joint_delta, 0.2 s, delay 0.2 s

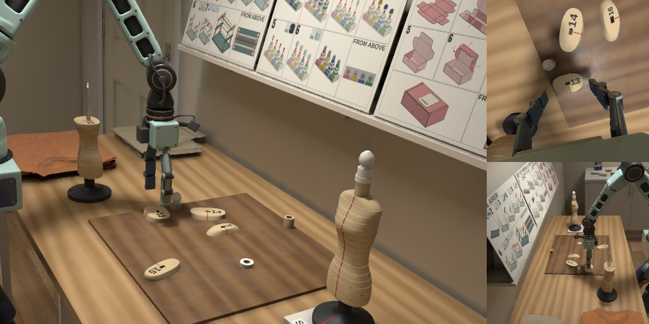R joints -26 35 -25 121 30 30 -17, 437 37 75, 0 0 -100, -6 -100 0, 95. Torso joints 394. Base. Camera -115 -1189 634, 51 79 -33, 85 -52 7

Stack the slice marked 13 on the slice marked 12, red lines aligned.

R517545526497538457470500 B500500500
